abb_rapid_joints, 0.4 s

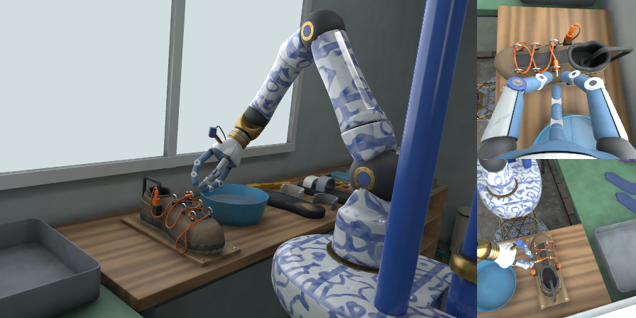R joints 6 28 -9 111 56 62 -21, 505 68 137, 11 67 -74, 88 -41 -25, 16, tips 0 -16 146, 14 8 147, -14 8 146. Torso joints 499. Base. Camera -271 763 431, 67 -72 -20, -71 -69 9
MoveAbsJ [5.8,28.0,-9.4,110.8,55.7,61.9,-20.5], vmax, fine, tool0;
g_MoveTo 16.3;
Set_thumb [0.0,-16.2,146.5];
Set_index [14.1,7.8,146.8];
Set_middle [-13.9,8.3,146.5];
Set_torso [499.4];
Set_base [0.0,0.0,0.0];

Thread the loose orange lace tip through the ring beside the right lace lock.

MoveAbsJ [7.4,30.6,-7.7,110.3,57.2,62.5,-28.5], vmax, fine, tool0;
g_MoveTo 16.2;
Set_thumb [0.0,-16.3,146.5];
Set_index [14.0,7.7,146.8];
Set_middle [-14.1,8.6,146.4];
Set_base [-0.1,0.0,0.0];
